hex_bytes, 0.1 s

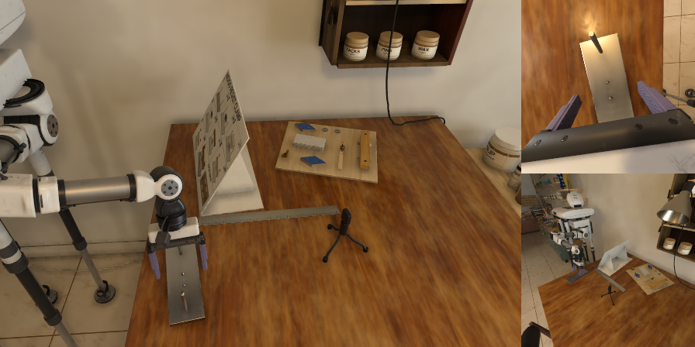R -188 760 544, 8 94 -33, -97 0 -23, 101. Base. Camera 1616, 0 65 76, 100 0 0

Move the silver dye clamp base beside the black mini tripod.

7DF80085E7FC7F27FF13F800800800
